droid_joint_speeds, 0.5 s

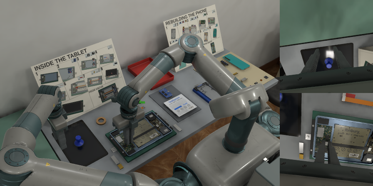R joints 110 0 -102 105 -74 74 -79, 450 117 31, 0 -1 -100, 0 -100 1, 9. L joints 124 54 -123 103 -73 81 -48, 581 373 70, 0 1 -100, 100 0 0, 50. Torso joints 502. Camera -208 574 1022, 59 -46 -66, -59 -81 3

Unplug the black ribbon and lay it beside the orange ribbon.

[0.01, 0.03, 0.04, -0.17, 0.06, 0.10, -0.18, 1.00, 0.00, 0.00, 0.00, 0.00, 0.00, 0.00, 0.00, 0.61, 0.000]
